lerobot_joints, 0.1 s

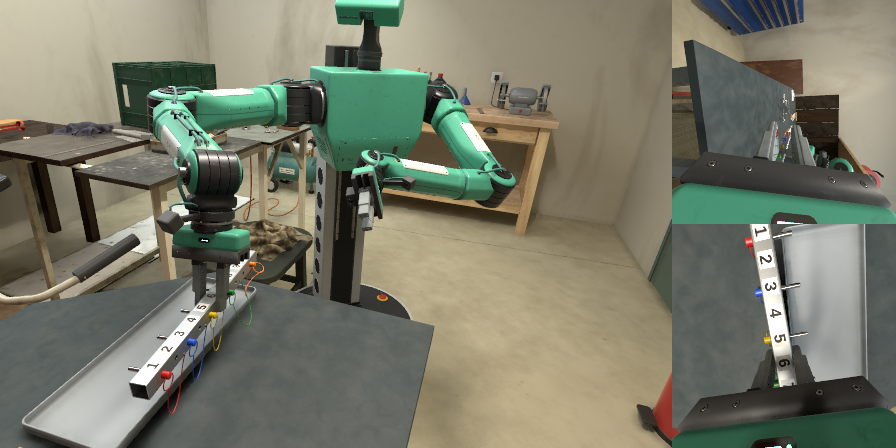R joints 94 57 -99 69 85 -74 45, 720 -544 103, 23 -10 -97, -52 -85 -4, 25. L joints 66 -2 -81 96 -7 -72 148, 621 -235 179, 89 -41 -21, 7 -33 94, 22. Torso joints 574. Camera 1322 -560 501, -86 32 -40, 33 94 5
{"right_j1.pos": 93.9, "right_j2.pos": 57.4, "right_j3.pos": -98.8, "right_j4.pos": 69.5, "right_j5.pos": 85.2, "right_j6.pos": -73.6, "right_j7.pos": 45.1, "right_grip.pos": 23, "left_j1.pos": 65.7, "left_j2.pos": -1.6, "left_j3.pos": -81.3, "left_j4.pos": 96.0, "left_j5.pos": -7.2, "left_j6.pos": -71.7, "left_j7.pos": 148.0, "left_grip.pos": 20, "t1.pos": 574.1}

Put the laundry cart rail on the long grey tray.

{"right_j1.pos": 93.7, "right_j2.pos": 58.5, "right_j3.pos": -99.1, "right_j4.pos": 69.8, "right_j5.pos": 83.2, "right_j6.pos": -74.2, "right_j7.pos": 48.0, "right_grip.pos": 0, "left_j1.pos": 65.7, "left_j2.pos": -1.5, "left_j3.pos": -81.2, "left_j4.pos": 96.1, "left_j5.pos": -7.2, "left_j6.pos": -71.7, "left_j7.pos": 148.0, "left_grip.pos": 20, "t1.pos": 574.2}
